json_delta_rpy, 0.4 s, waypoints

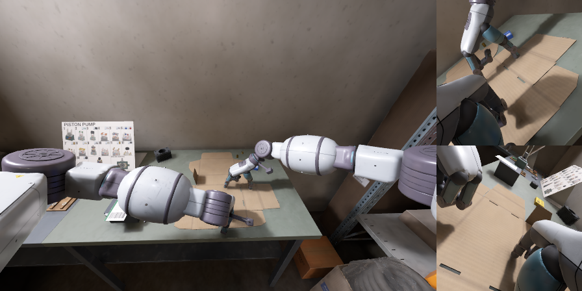R 752 -101 20, 0 2 -100, 7 100 2, 77, tips 24 -10 151, 22 119 156, 9 54 93. L 565 -35 20, -6 2 -100, -98 20 6, 7, tips 24 -25 133, 30 -52 80, 8 -54 93. Base. Head 0 33. Camera 212 -1 622, 84 0 -54, 0 -100 0

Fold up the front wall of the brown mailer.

{"right": {"position": {"x": -1.2, "y": -2.1, "z": -10.0}, "rotation": {"roll": -0.7, "pitch": 0.3, "yaw": 0.0}, "grip": 0.62, "thumb": {"thumb_x": 0.3, "thumb_y": 1.4, "thumb_z": 0.5}, "index": {"index_x": 1.0, "index_y": -4.5, "index_z": 1.0}, "middle": {"middle_x": -0.1, "middle_y": -0.2, "middle_z": 0.3}}, "left": {"position": {"x": -5.2, "y": -8.5, "z": -28.5}, "rotation": {"roll": 0.3, "pitch": 0.0, "yaw": 2.2}, "thumb": {"thumb_x": 0.0, "thumb_y": -0.6, "thumb_z": -0.7}, "index": {"index_x": 0.3, "index_y": 0.5, "index_z": -0.4}, "middle": {"middle_x": 0.0, "middle_y": -0.5, "middle_z": -0.2}}, "base": {"forward": 0.0, "left": -0.6, "turn_left": 0.0}}
